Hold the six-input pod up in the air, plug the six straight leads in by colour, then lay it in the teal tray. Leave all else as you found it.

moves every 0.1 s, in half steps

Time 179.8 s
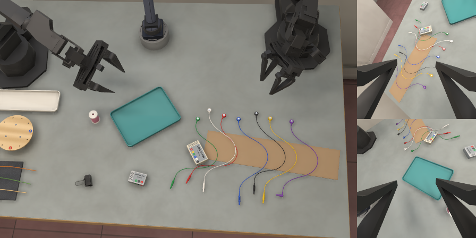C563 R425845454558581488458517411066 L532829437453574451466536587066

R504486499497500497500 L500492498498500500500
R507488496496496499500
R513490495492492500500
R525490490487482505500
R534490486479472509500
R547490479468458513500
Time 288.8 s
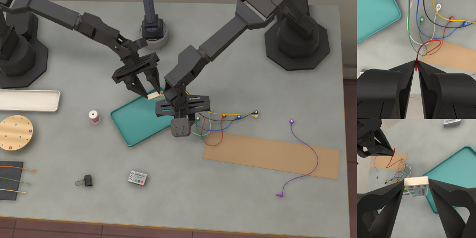C563 R450851443542576450410544492039 L477855425506600495600494499004

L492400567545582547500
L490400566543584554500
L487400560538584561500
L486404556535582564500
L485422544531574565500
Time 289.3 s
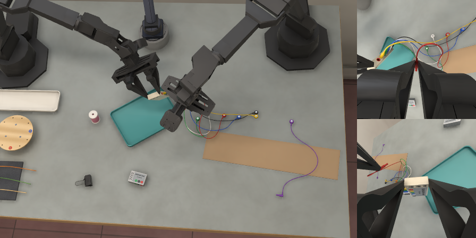C563 R450851443542576450410544492039 L476846437486594530584527452004

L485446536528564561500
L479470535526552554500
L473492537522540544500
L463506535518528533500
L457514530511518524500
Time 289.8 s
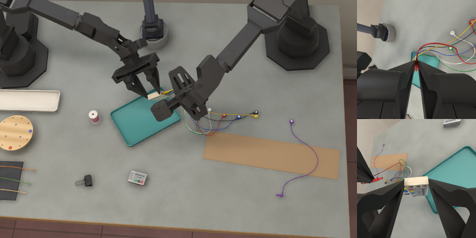C563 R450851443542576450410544492039 L471840445470577556541563434004

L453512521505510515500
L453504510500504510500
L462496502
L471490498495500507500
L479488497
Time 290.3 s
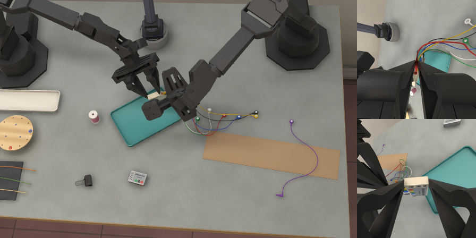C563 R450851443542576450410544492039 L465844448469574560535567435004

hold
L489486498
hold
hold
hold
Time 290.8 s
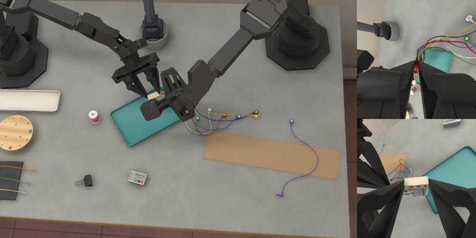C563 R450851443542576450410544492039 L464844447469574559535567435004

hold
hold
L498484500502506498500
L502484502504514489500
L505484503507520484500
L505486503507520484500
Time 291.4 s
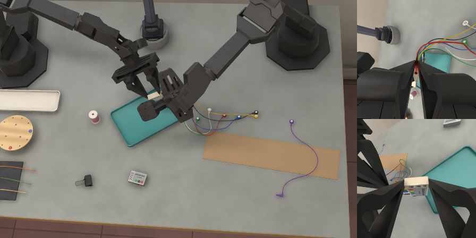C563 R450851443542576450410544492039 L465843448477574563535567434004

L498488502
L492488502501508496500
L488490501
L487490499
hold
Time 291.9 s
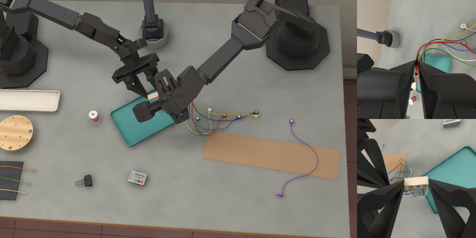C563 R450851443542576450410544492039 L464844448483574566535567434004

hold
hold
hold
hold
hold
